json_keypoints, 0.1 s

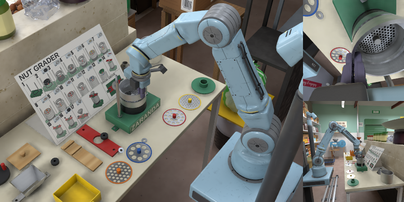R 503 86 139, 0 0 -100, 99 -14 0, 2. Base. Camera -158 844 1091, 45 -55 -70, -78 -63 0
{"arm": {"points": [503.3, 85.6, 258.8, 492.4, 87.4, 138.8, 514.2, 84.3, 138.8]}, "base": [0.0, 0.0, 0.000]}

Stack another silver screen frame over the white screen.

{"arm": {"points": [503.0, 85.6, 253.8, 493.4, 87.3, 133.8, 513.2, 84.4, 133.8]}, "base": [0.0, -0.2, 0.000]}
